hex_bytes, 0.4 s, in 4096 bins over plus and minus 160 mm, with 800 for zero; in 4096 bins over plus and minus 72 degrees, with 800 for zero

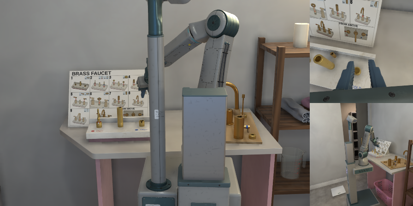R -49 497 1747, -20 75 63, 95 0 30, 26. Base. Camera 706, -1 29 96, 100 2 0

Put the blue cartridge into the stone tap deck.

76ACAD7657E47FA822C35800800800
